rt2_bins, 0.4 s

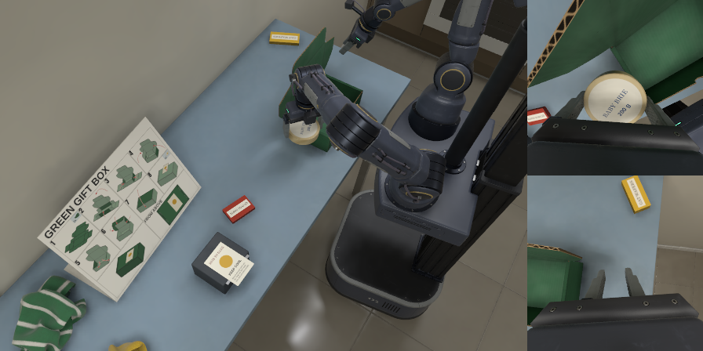R 424 -285 126, 44 1 -90, 3 -100 0, 36. L 428 108 119, 1 1 -100, -74 -67 -1, 101. Base. Camera 178 979 1284, 21 -48 -85, -91 -40 0

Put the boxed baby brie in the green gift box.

0 128 127 128 128 128 128 172 118 60 128 128 128 128 40 128 128 128
